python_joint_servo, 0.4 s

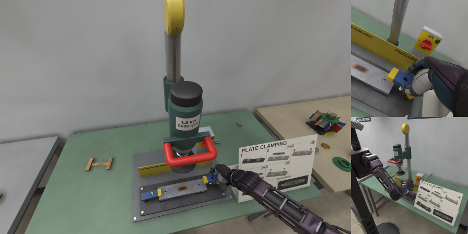R joints -3 52 -30 108 33 -37 41, 399 -210 127, -1 29 -96, 100 6 1, 25, tips 12 21 104, 20 58 105, 5 59 105, -9 36 47, -18 35 43. Torso joints 925. Base. Camera 134 -11 789, 72 -5 -69, -8 -100 0
arm.servo_j([-0.049, 0.916, -0.523, 1.887, 0.582, -0.643, 0.712])
arm.gripper.move(0.025)
arm.move_thumb(0.012, 0.021, 0.104)
arm.move_index(0.020, 0.058, 0.105)
arm.move_middle(0.005, 0.059, 0.105)
arm.move_ring(-0.009, 0.036, 0.047)
arm.move_little(-0.018, 0.035, 0.043)
torso.move(0.925)
base.move(0.000, 0.000, 0.000)

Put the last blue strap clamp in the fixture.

arm.servo_j([0.007, 0.920, -0.587, 1.792, 0.667, -0.578, 0.624])
arm.gripper.move(0.010)
arm.move_thumb(0.014, 0.037, 0.100)
arm.move_index(0.019, 0.050, 0.104)
arm.move_middle(0.005, 0.051, 0.103)
arm.move_ring(-0.009, 0.035, 0.047)
arm.move_little(-0.018, 0.035, 0.042)
base.move(0.000, 0.000, -0.001)
